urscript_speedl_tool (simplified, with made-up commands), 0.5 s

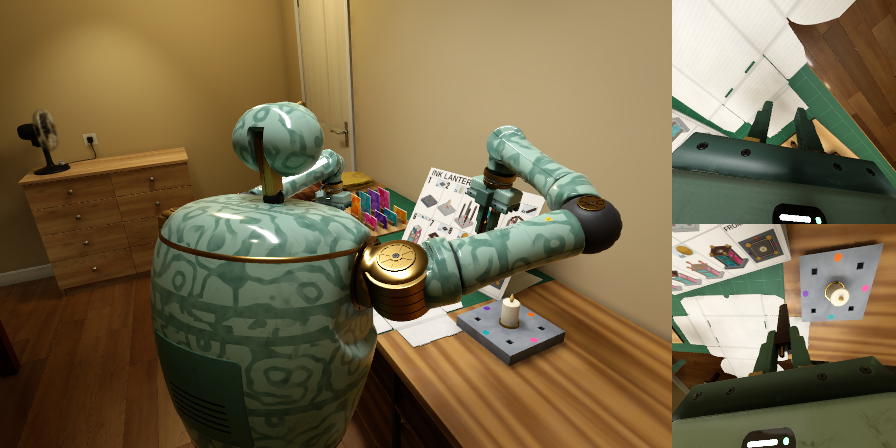R 331 423 925, -13 99 11, 52 16 -84, 17. L -31 533 1243, 3 100 -5, -81 5 58, 32. Base. Camera 660, -2 39 92, 100 6 0

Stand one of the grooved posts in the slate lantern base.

right: speedl(in_tool([0.085, 0.102, 0.024, -0.27, 0.10, 0.19]), a=5)
right: rq_move(255)
left: speedl(in_tool([-0.014, 0.012, 0.013, -0.08, -0.01, 0.17]), a=5)
left: rq_move(181)
set_base([0.000, 0.000, 0.000])
